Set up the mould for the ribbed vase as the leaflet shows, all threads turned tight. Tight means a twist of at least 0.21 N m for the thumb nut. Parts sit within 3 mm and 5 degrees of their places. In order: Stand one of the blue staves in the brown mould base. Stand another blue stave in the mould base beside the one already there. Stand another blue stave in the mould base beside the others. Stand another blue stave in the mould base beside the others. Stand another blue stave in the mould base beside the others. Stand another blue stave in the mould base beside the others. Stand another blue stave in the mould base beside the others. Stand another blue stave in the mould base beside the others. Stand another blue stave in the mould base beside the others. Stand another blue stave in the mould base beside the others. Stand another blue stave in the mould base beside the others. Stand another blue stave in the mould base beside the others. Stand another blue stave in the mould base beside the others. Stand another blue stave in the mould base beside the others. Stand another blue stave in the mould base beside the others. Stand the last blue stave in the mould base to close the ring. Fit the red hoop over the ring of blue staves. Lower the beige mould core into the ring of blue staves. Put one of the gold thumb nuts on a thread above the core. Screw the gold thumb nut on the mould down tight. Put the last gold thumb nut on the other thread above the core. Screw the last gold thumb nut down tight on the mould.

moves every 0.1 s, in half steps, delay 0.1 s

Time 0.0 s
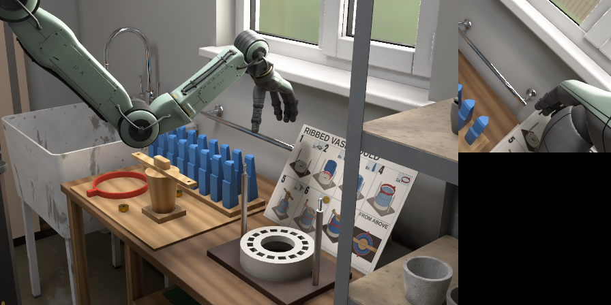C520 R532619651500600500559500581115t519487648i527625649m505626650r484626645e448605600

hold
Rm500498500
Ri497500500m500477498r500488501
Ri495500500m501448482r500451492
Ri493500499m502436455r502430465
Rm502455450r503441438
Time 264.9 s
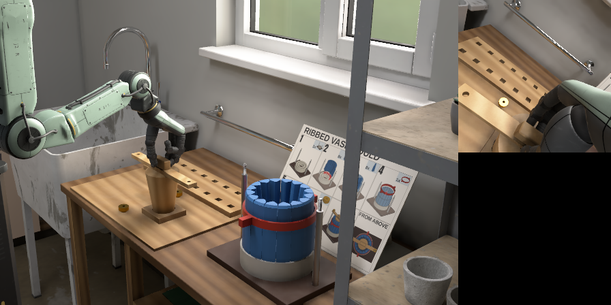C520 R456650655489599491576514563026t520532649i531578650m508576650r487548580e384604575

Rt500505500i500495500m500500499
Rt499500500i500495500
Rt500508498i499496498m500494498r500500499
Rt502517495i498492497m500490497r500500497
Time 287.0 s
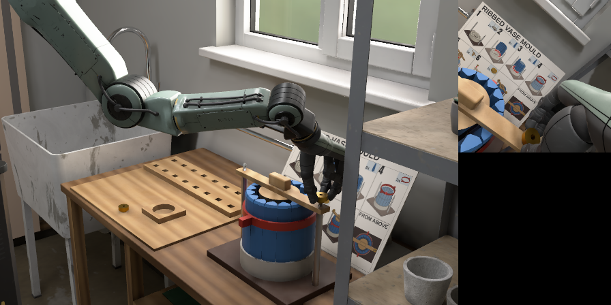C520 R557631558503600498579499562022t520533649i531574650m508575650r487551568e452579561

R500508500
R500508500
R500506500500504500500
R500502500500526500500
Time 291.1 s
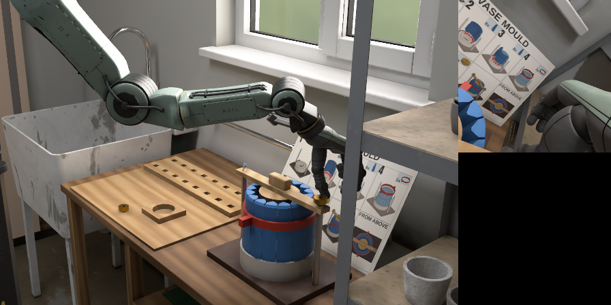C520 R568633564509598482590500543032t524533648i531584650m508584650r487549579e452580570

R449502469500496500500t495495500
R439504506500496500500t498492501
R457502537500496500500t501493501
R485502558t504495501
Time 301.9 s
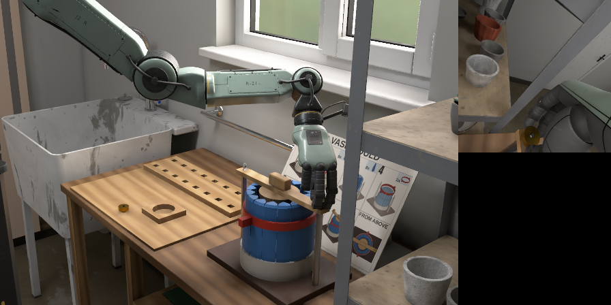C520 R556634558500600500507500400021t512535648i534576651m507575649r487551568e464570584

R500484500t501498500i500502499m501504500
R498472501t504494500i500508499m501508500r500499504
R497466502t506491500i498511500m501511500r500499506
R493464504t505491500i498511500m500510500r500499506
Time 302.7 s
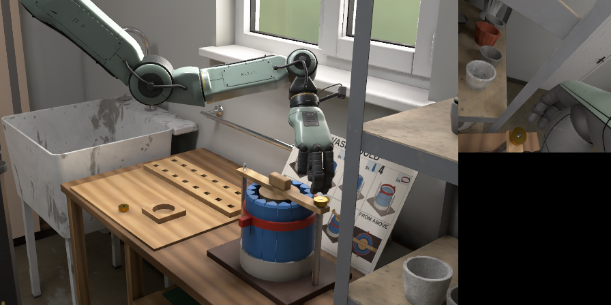C520 R553624561500600501510501400046t518523648i531589650m508589650r487549577e459575585

R421500556501488502500
R417506560501486502500
R415512564501486502500
R415518564499486503500
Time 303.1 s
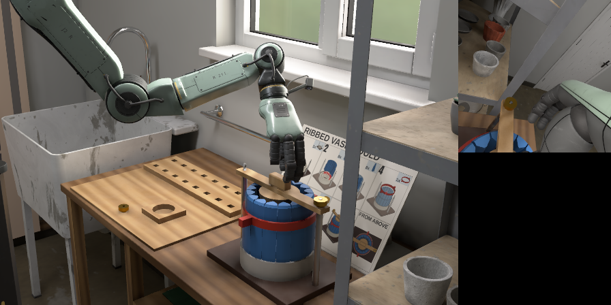C520 R537623573501600501519501402046t519523648i531588650m508589650r487549580e444587589

R416522563499486503500
R417528560501486502500
R417532560501486502500
R418534562501488502500
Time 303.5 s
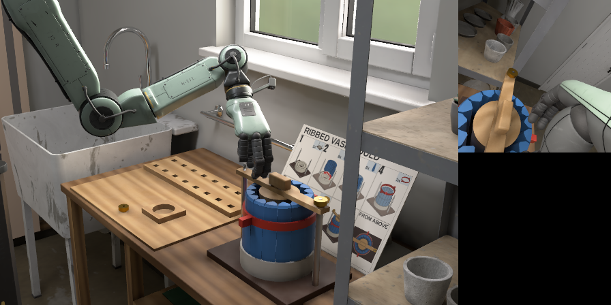C520 R518627587501600501529501404046t519523648i531588650m508589650r487549580e426596591

R420536561501488502500
R421538558501486502500
R421540558501486502500
R420540561501488502500
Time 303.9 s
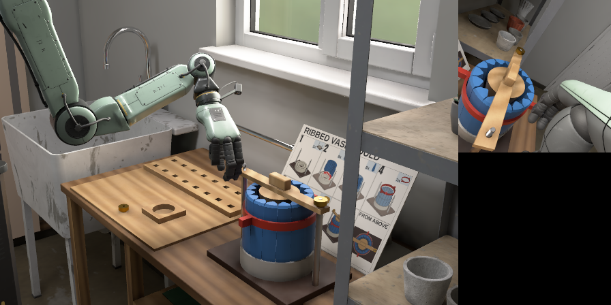C520 R501635600500600501539500408046t519523648i531588650m508589650r487549580e410601590

R420540561501488502500
R421540558501486502500
R421540558501486502500
R422540560501486502500
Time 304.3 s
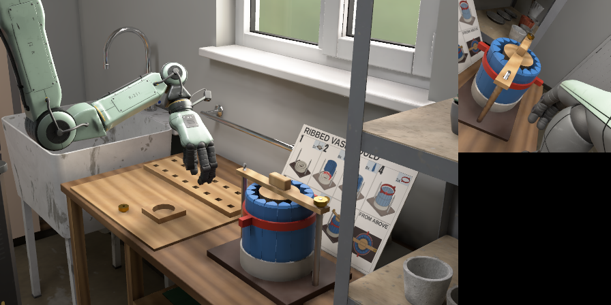C520 R483643614500600500548500412046t519523648i531588650m508589650r487549580e398603587

R423542559501486502500
R423542559503488501500
R421542558503488501500
R421542558501486502500
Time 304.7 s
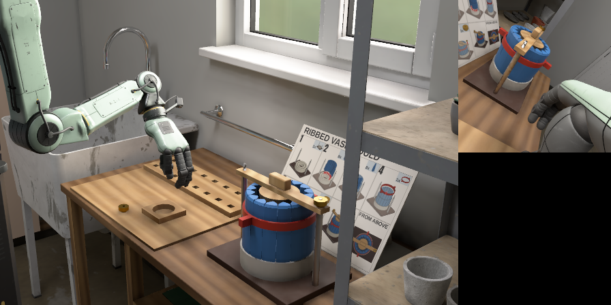C520 R466652627501600500556500417046t519523648i531588650m508589650r487549580e391604583

R422542560501486502500
R422542560501486502500
R422542560501488502500
R422542560502488503500
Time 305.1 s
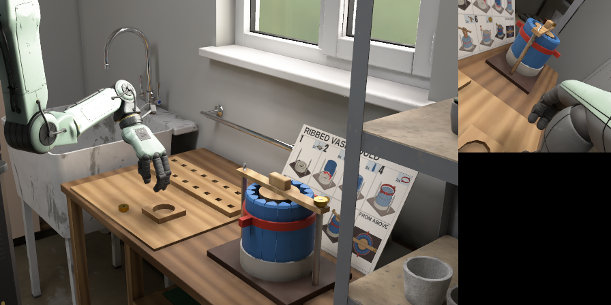C520 R449661640502600500564499423046t519523648i531588650m508589650r487549580e389604583

R424544556502486503500
R428542554501488502500
R438540548501490502500
R452538537502492503500
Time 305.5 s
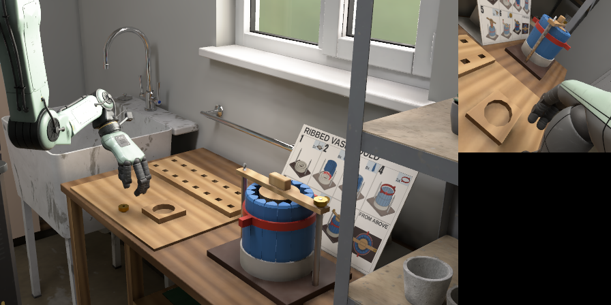C520 R433670652502600500571499430046t519523648i531588650m508589650r487549580e390604587

R469534525502494503500
R483526515
R492514507501498502500
hold
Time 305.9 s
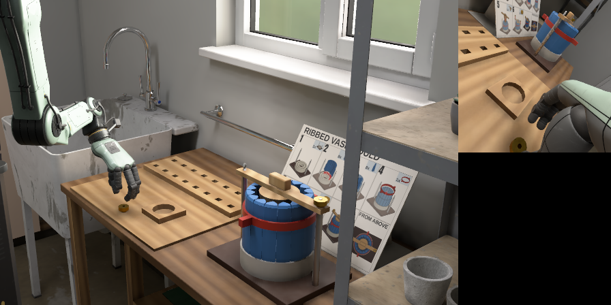C520 R425677659501600500574500433046t519523648i531588650m508589650r487549580e389603592

hold
R499514498
R497530499i500499500m500499500
R498536501t500504500i500496500m500496500
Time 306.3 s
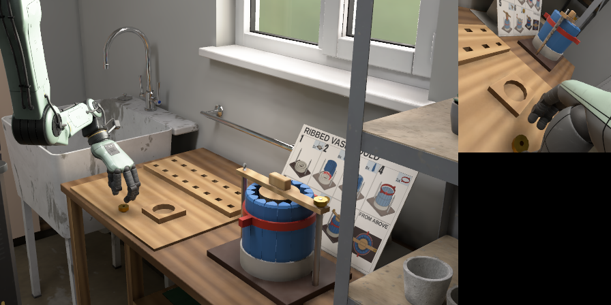C520 R425679659500600500575500433046t519523648i531588650m508589650r487549580e389603592

R500536500m500496500
R500532500i500496500m500496500
R500522500t500503500i500496500m500496500
R500510500i500496500m500496500
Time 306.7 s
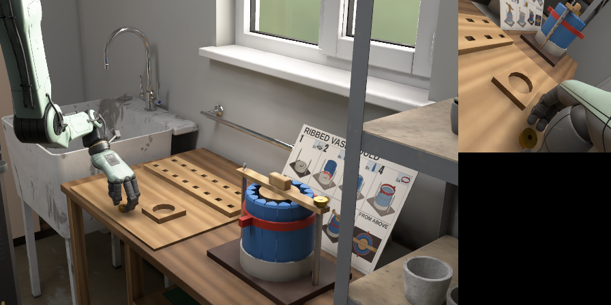C520 R424687659500600500575500433038t519527648i531584650m508585649r487549580e390603594

Ri500496500m500496500
Rt500503500i500496500m500496500
R500500500498500501500i500496500m500496500
Rt500503500i500496500m500496500
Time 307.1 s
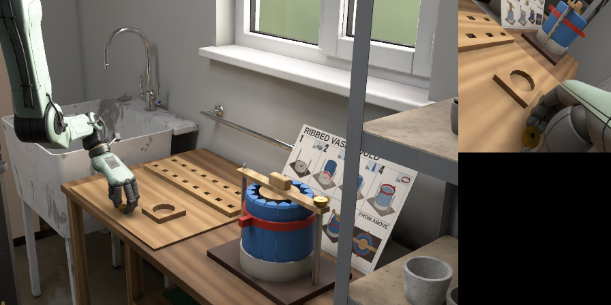C520 R424689659500600501575500433031t519529648i531579650m508580650r487549580e390603595

Rt500503500i500496500m500496500
Ri500501500m500496500
Rt500499500i499500500m500501500
Rt501506499i499497499m500498499r500500499
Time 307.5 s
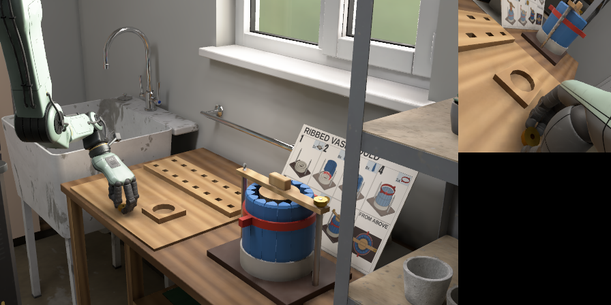C520 R424689659500600500575500433026t519531648i531576650m508576650r487549580e390603595

Rt501512498i499493499m500495498r500500496
Rt501511498i500494499
R500498500t501511497i500494498m500494498r500500496
R500486500t501512497i499493498r500500497
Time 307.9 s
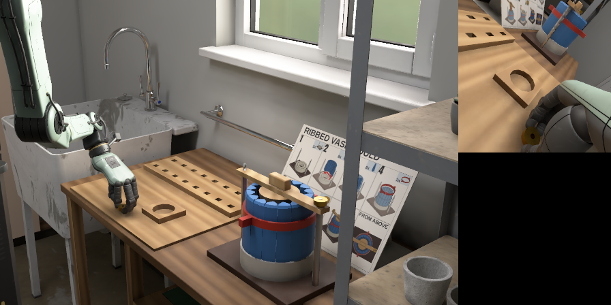C520 R424689659500600500575500433024t520533648i531576650m508575650r487549576e390603595

R500472500r500500497
R503464498500498500500m499494498r500500497
R508460498500496500500t501513497m499493498r500501497
R523456491500490500500t501515497i499492498r500501497
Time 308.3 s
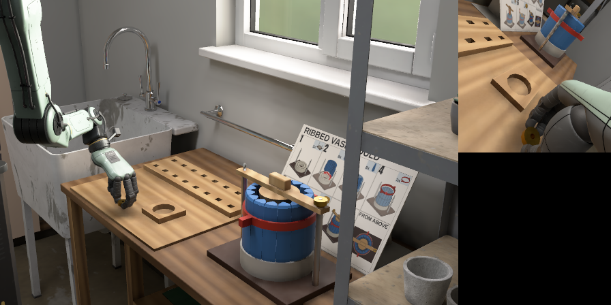C520 R425683659500600500575500434023t520533648i531575650m508575650r487549573e390603593

R541454483500482500500t501516496m500492497r500501497
R561452473500474500500r500501497
R573450466500468500500
R579450465500464500500r499502499
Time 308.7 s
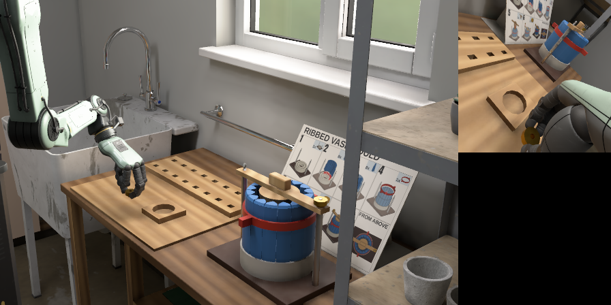C520 R433673655499600500583501444023t520533648i531575650m508575650r487550569e389604585

R582450466500462500500
R583450463499462498500
R583450463499462498500
R579452465499462498500
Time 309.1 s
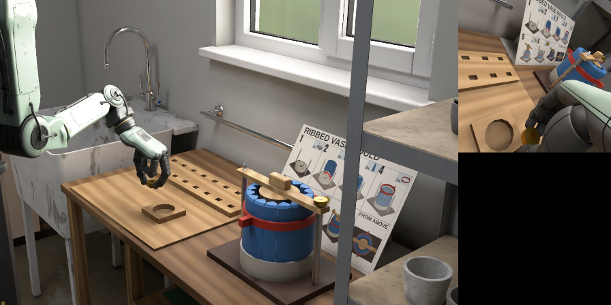C520 R451662647498600499595502470023t520533648i531575650m508575650r486552568e386604574

R579454465501464497500
R576454464501464497500
R574454464501464497500
R574456464501466497500
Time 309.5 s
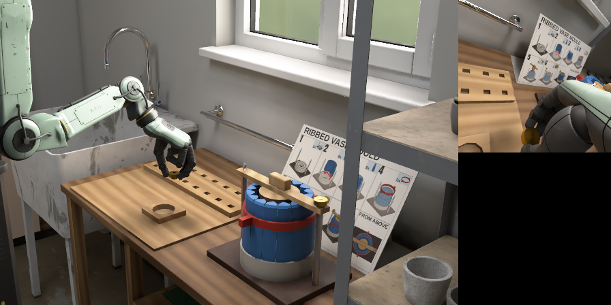C520 R468652638498600498600502498023t520533648i531575650m508575650r486552568e381603572

R571456463501466497500
R570456461501464497500
R572456460501464497500
R573456459501464497500
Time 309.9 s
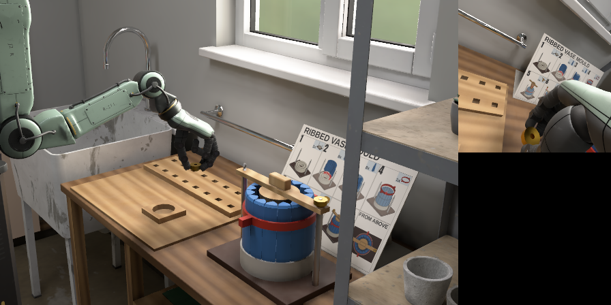C520 R484642630499600499597501525023t520533648i531575650m508575650r486552568e383604577

R577456457501462497500
R579456456499460498500
R579460456500462500500
R575466458500464500500
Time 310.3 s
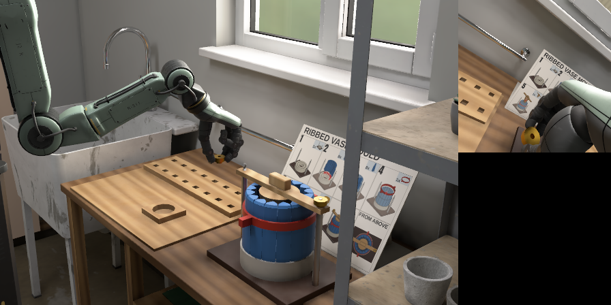C520 R500632620500600499586500552023t520533648i531575650m508575650r486552568e398603582

R564476462500468500500
R552488470500474500500
R536500479500484500500
R521506488500490500500
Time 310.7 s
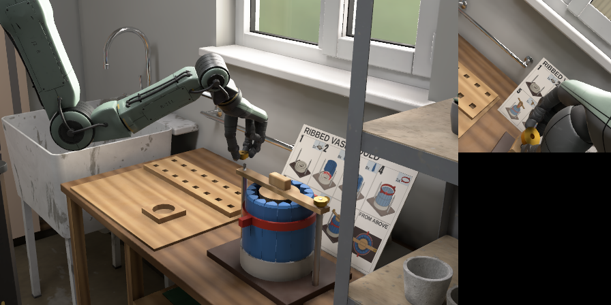C520 R515627612500600500570500571023t520533648i531575650m508575650r486552568e417600582

R509504495
hold
hold
hold
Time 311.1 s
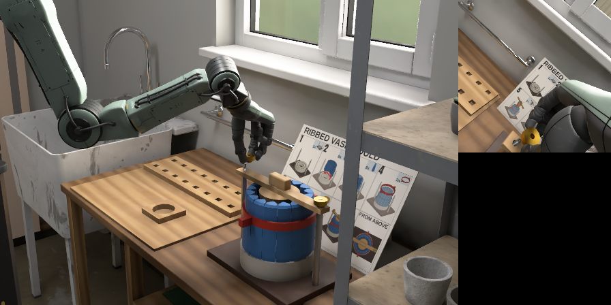C520 R518628610500600500567500574023t520533648i531575650m508575650r486552568e420599581

hold
hold
R498502501
hold
hold
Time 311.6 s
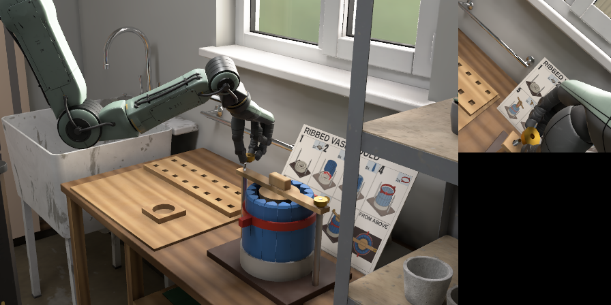C520 R518628610500600500567500574023t520533648i531575650m508575650r486552568e420599581

R495500503
R490500503
R488502503
R489502502
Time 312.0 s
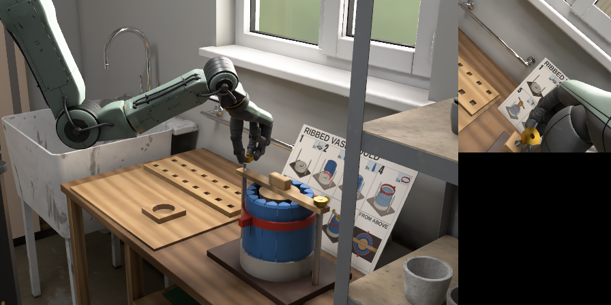C520 R517628611500600500567500574023t520533648i531575650m508575650r486552568e419599581

R494502501
R498504501
R500506500
R500506500
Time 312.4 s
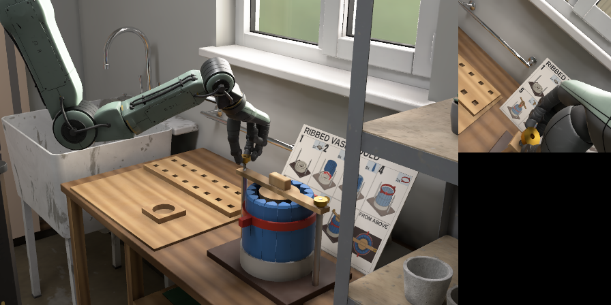C520 R515629611500600500567500574023t520533648i531575650m508575650r486552568e417600581

R500508500
R499508498
R500506500
hold
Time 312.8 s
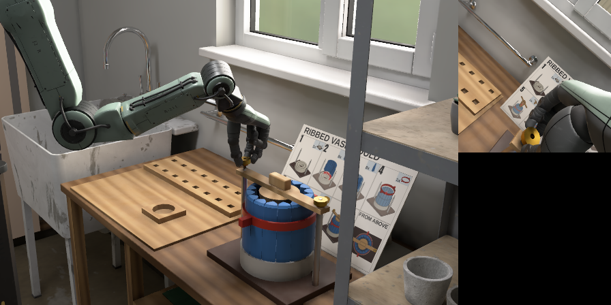C520 R515631611500600500567500574023t520533648i531575650m508575650r486552568e417600581

hold
hold
hold
R500504500
R500510500
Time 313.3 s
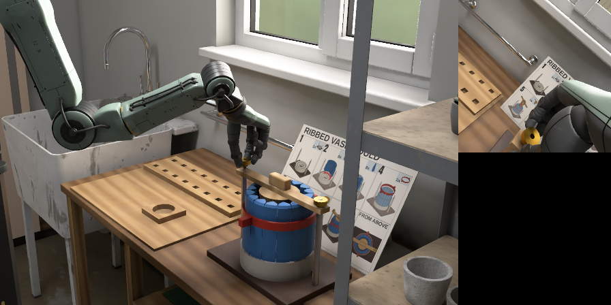C520 R515631611500600500567500574023t520533648i531575650m508575650r486552568e417600581

R500510500
R500506500500504500500
R500502500500528500500
R500500500500552500500
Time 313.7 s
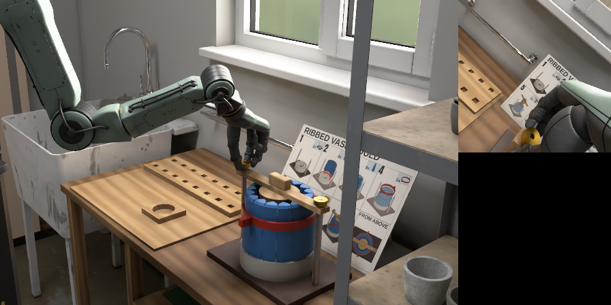C520 R515633611500600500570500571023t520533648i531575650m508575650r486552568e416600581

R498500501500564500500
R500500500499566498500
R500500500499564498500
R500500500500564500500
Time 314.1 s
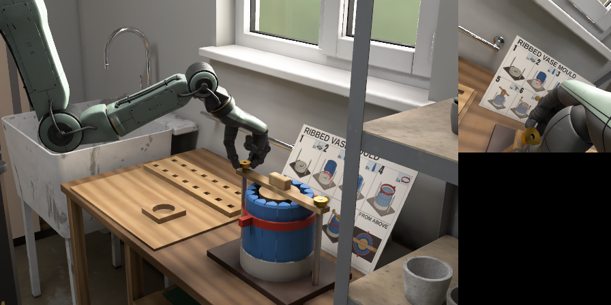C520 R515633611500600500595500531023t519533648i531575650m508575650r486552568e408602583

R500500500500564500500
R498500501500564500500
R498500501500564500500
R500500500498556501500t501511498i499495499m500495498
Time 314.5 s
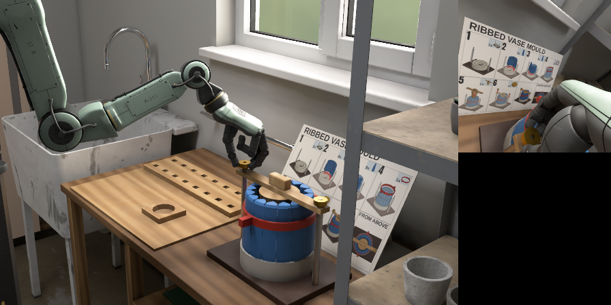C520 R515633611500600501598500482023t519533648i531575650m508575650r486552568e406602585

R500498500498532501500t500502500i500499500m500499500
Rt500499500i500501500m500501500
hold
Rt501500500i500501500m500501500
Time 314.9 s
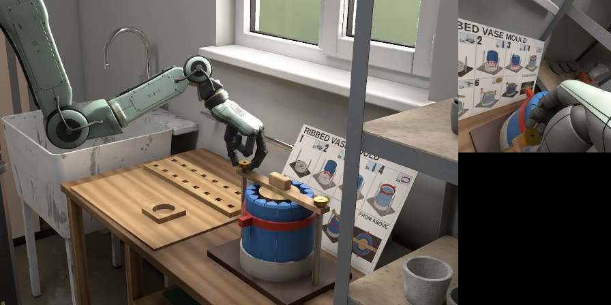C520 R515633611500600500593500463026t518531649i531576650m509576650r486552568e408602588

Rt501500500i500501500
Rt500497500i500504500m500504500
Rt500495500i500508500m500507500r500498504
Rt500496500r501497508
Rt501499500i500504500r501497508
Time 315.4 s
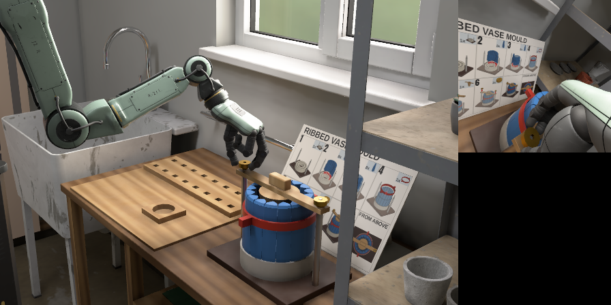C520 R515633611500600500593500463033t519528649i531580650m509580650r486552568e408601588

Rt501502500r500499506
R503500501r500499504
R510500506500498500500r500500503
R530500519500488500500
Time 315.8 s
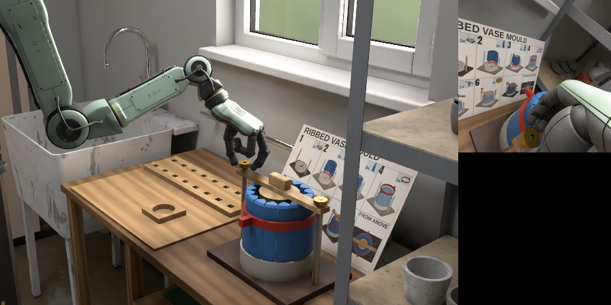C520 R515633611500600500593500463037t519528649i531584650m509584650r486549578e409601588

R546500524500478500500r500500501
R554498505500474500500
R547500482500474500500t500506499
R525500460502474499500t497507499
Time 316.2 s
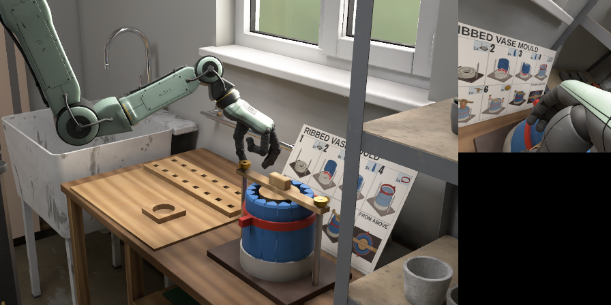C520 R523633614500600500597500476041t522524649i531584650m509584650r487548579e415600589

R496500449501474497500t494506499
R465500460501472497500t492500500
R446502488500472500500
R448502522500474500500t497493501
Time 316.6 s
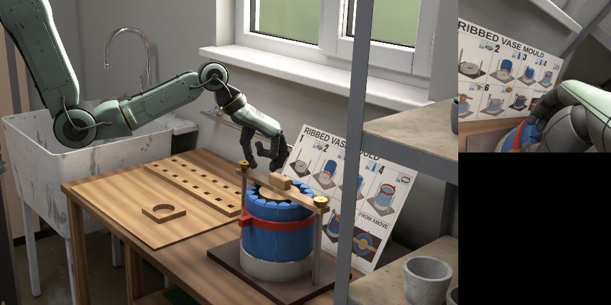C520 R524633606500600500600500496029t520536647i531584650m509584650r487548579e413601585

R462502546500474500500t500492501
R491502559500474500500t503493501
R521502555500474500500t506498501
R544502535501474502500t507502501
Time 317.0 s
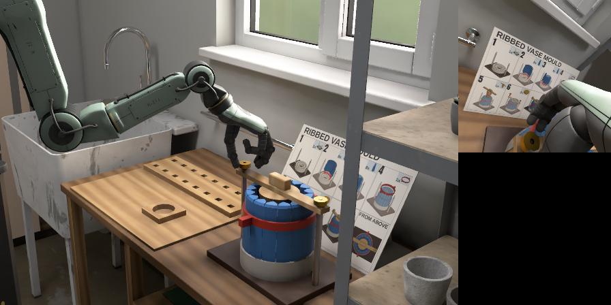C520 R517633613501600500599499516040t513524649i531584650m509584650r487548579e408602585

R553500508501474502500t505507500
R544498476502474499500t501509499
R522498455501474497500t496508499
R488500449501472497500t491503499
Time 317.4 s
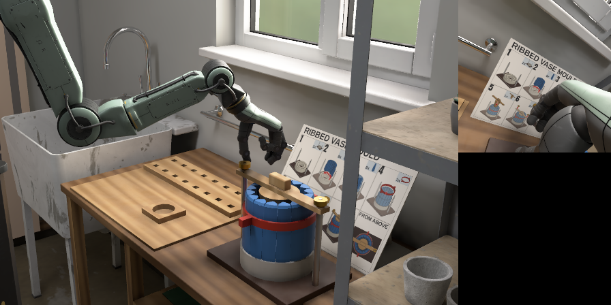C520 R526633617500600500594500535036t528529649i531584650m509584650r487548579e418599585

R461502461500472500500t491497500
R443504490500472500500t494492501
R443504522500474500500t498490502
R462502550501474502500t502491502
